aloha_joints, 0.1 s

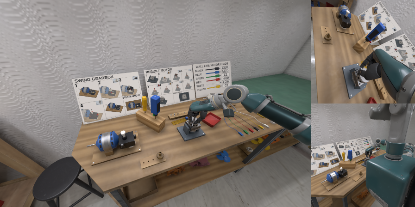R joints 79 81 -72 109 109 -62 -31, 485 -272 971, 5 3 -100, 58 81 6, 0, tips 15 36 124, 16 57 125, 6 44 72, -10 41 64, -21 39 58. Torso joints 626. Base. Head -9 36. Camera 139 -19 1363, 80 -12 -59, -16 -99 0
[1.387, 1.406, -1.255, 1.894, 1.900, -1.077, -0.537, 0.00, 0.015, 0.036, 0.124, 0.016, 0.057, 0.125, 0.006, 0.044, 0.072, -0.010, 0.041, 0.064, -0.021, 0.039, 0.058, 0.626, 0.000, 0.000, 0.000, -0.157, 0.628]

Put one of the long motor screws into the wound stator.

[1.383, 1.405, -1.257, 1.893, 1.900, -1.074, -0.540, 0.00, 0.015, 0.039, 0.124, 0.016, 0.055, 0.125, 0.006, 0.044, 0.072, -0.010, 0.041, 0.064, -0.021, 0.039, 0.058, 0.626, 0.000, 0.000, 0.000, -0.157, 0.628]
